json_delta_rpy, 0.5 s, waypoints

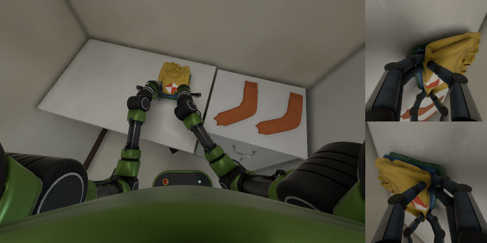R 582 1 842, 55 6 -84, -84 -1 -55, 4, tips 0 -8 146, 12 17 146, -12 9 149. L 599 122 842, 50 -21 -84, 80 -26 54, 2, tips 0 9 143, 12 -10 145, -12 -10 145. Base. Camera 91 0 1572, 40 0 -91, 0 -100 0

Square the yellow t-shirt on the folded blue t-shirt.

{"right": {"position": {"x": -3.0, "y": 0.1, "z": 5.3}, "grip": 0.00, "thumb": {"thumb_x": 0.0, "thumb_y": 8.5, "thumb_z": -3.6}, "index": {"index_x": 0.0, "index_y": -4.1, "index_z": -1.1}, "middle": {"middle_x": 0.0, "middle_y": -9.9, "middle_z": -3.9}}, "left": {"position": {"x": -4.2, "y": 0.4, "z": 5.7}, "grip": 0.00, "thumb": {"thumb_x": 0.0, "thumb_y": -6.9, "thumb_z": -2.8}, "index": {"index_x": 0.0, "index_y": 5.4, "index_z": -1.8}, "middle": {"middle_x": 0.0, "middle_y": 4.7, "middle_z": -1.4}}, "base": {"forward": 0.0, "left": 0.1, "turn_left": 0.0}}
